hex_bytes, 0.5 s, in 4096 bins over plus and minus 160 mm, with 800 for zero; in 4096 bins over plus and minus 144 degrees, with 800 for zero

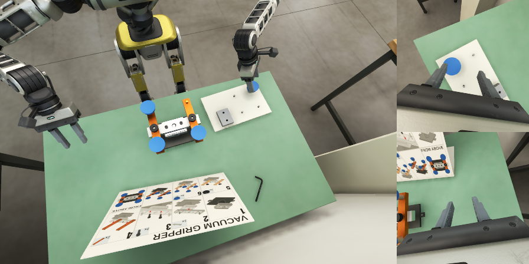R -378 575 160, 19 82 -54, -94 0 -34, 43. L 257 643 448, 42 89 -16, -35 0 -94, 71. Base. Camera 762, 3 94 33, 100 -4 0

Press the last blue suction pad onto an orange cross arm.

8008008008008008009AD82D6C78E081F8107C85BC800800800
